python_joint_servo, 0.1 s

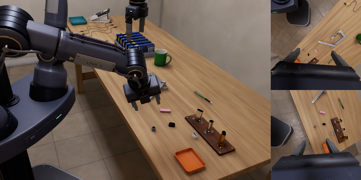R joints -28 52 5 71 2 51 83, 527 139 223, 4 46 -89, 80 52 31, 70. L joints 16 -2 0 90 -19 87 -16, 349 399 368, 0 0 -100, 0 100 0, 110. Torso joints 540. Camera 780 -524 733, -35 77 -54, 90 44 4
right.servo_j([-0.481, 0.903, 0.088, 1.238, 0.027, 0.898, 1.445])
right.gripper.move(0.070)
left.servo_j([0.274, -0.040, -0.004, 1.570, -0.336, 1.515, -0.275])
left.gripper.move(0.110)
torso.move(0.540)

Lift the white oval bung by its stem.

right.servo_j([-0.474, 0.918, 0.078, 1.274, 0.080, 0.777, 1.530])
right.gripper.move(0.066)
